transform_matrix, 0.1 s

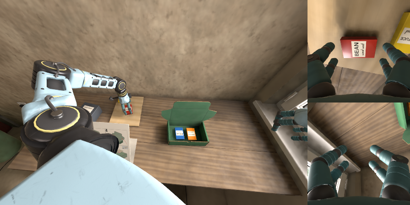R 584 -206 310, 21 2 -98, -6 100 1, 44, tips 19 -30 131, 19 30 131, -19 30 131, -19 -30 131. L 376 517 55, 5 -5 -100, 62 79 0, 92, tips 19 54 131, 19 -54 131, -19 -54 131, -19 55 131. Base. Head 40 50. Camera 112 51 704, 49 41 -77, 64 -77 0
right matrix: -0.976 -0.058 0.211 0.584 -0.055 0.998 0.018 -0.206 -0.211 0.006 -0.977 0.310; gripper: 0.044; thumb: 0.019 -0.030 0.131; index: 0.019 0.030 0.131; middle: -0.019 0.030 0.131; ring: -0.019 -0.030 0.131
left matrix: -0.785 0.618 0.054 0.376 0.616 0.786 -0.048 0.517 -0.072 -0.005 -0.997 0.055; gripper: 0.092; thumb: 0.019 0.054 0.131; index: 0.019 -0.054 0.131; middle: -0.019 -0.054 0.131; ring: -0.019 0.055 0.131
base: 0.000 0.000 0.000
head: 0.697 0.873

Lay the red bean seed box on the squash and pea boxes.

right matrix: -0.976 -0.058 0.210 0.585 -0.055 0.998 0.019 -0.206 -0.211 0.007 -0.977 0.310; thumb: 0.019 -0.030 0.132; index: 0.019 0.031 0.131
left matrix: -0.794 0.605 0.056 0.377 0.603 0.796 -0.046 0.515 -0.073 -0.003 -0.997 0.028; gripper: 0.093
head: 0.695 0.873
